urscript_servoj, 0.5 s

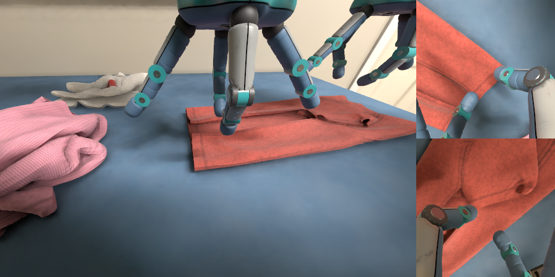R joints 76 51 -55 108 89 -101 -127, 443 -185 93, -1 0 -100, -95 -30 1, 28, tips 0 -21 123, 97 0 108, 0 21 123, -94 0 111. L joints 113 31 -93 117 -72 66 -64, 302 16 77, -6 -1 -100, -97 -24 6, 28, tips 0 21 123, 96 0 109, 0 -20 123, -93 0 111. Torso joints 344. Base. Head 9 37. Camera 164 13 148, 79 12 -61, 15 -99 0
servoj([1.3207, 0.8947, -0.9656, 1.8787, 1.5526, -1.7709, -2.2207]) # right
rq_move(199) # right
set_thumb([0.000, -0.021, 0.123]) # right
set_index([0.097, 0.000, 0.108]) # right
set_middle([0.000, 0.021, 0.123]) # right
set_ring([-0.094, 0.000, 0.111]) # right
servoj([1.9766, 0.5475, -1.6152, 2.0361, -1.2619, 1.1500, -1.1256]) # left
rq_move(199) # left
set_thumb([0.000, 0.021, 0.123]) # left
set_index([0.096, 0.000, 0.109]) # left
set_middle([0.000, -0.020, 0.123]) # left
set_ring([-0.093, 0.000, 0.111]) # left
set_torso([0.344])
set_base([0.000, 0.000, 0.0000])
set_head([0.1488, 0.6496])

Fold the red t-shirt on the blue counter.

servoj([1.4251, 0.6103, -1.0339, 1.6963, 1.4820, -1.7613, -2.1408]) # right
set_ring([-0.096, 0.000, 0.108]) # right
servoj([2.0017, 0.5537, -1.6445, 2.1175, -1.3288, 1.1139, -0.9661]) # left
set_index([0.096, 0.000, 0.108]) # left
set_middle([0.000, -0.021, 0.123]) # left
set_ring([-0.097, 0.000, 0.108]) # left
